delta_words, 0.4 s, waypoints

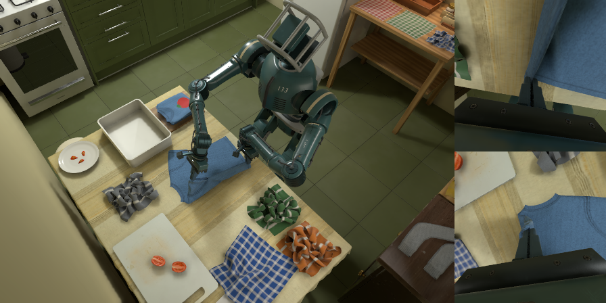R -147 1303 776, -24 93 -29, -51 13 85, 2. L 111 1368 908, 6 100 -7, -55 9 83, 3. Base. Camera 2180, 1 82 58, 100 -1 0

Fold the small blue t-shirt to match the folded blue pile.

R left 19 down 27 away 27 tipaway 3 cw 5 tipright 2 open 1 L left 9 down 7 away 12 tipnear 7 tipright 4 open 1 B500500500
